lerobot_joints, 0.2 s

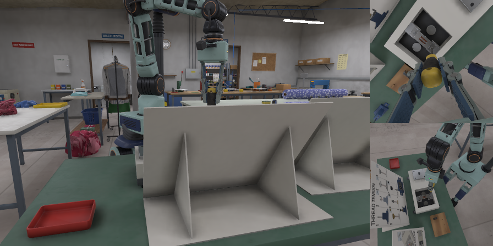R joints 65 21 73 104 -21 71 77, 450 -38 252, -1 0 -100, -89 -46 0, 31. Torso joints 358. Base. Camera 960 -654 318, -71 68 -20, 69 72 0
{"j1.pos": 65.0, "j2.pos": 21.0, "j3.pos": 73.3, "j4.pos": 104.0, "j5.pos": -21.1, "j6.pos": 71.3, "j7.pos": 77.1, "grip.pos": 22, "t1.pos": 358.2, "forward.pos": 0.0, "left.pos": 0.0, "turn_left.pos": 0.0}

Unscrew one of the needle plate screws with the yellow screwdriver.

{"j1.pos": 60.4, "j2.pos": 16.9, "j3.pos": 65.5, "j4.pos": 103.9, "j5.pos": -16.8, "j6.pos": 69.9, "j7.pos": 102.2, "grip.pos": 0, "t1.pos": 358.6, "forward.pos": -0.1, "left.pos": 0.0, "turn_left.pos": 0.0}
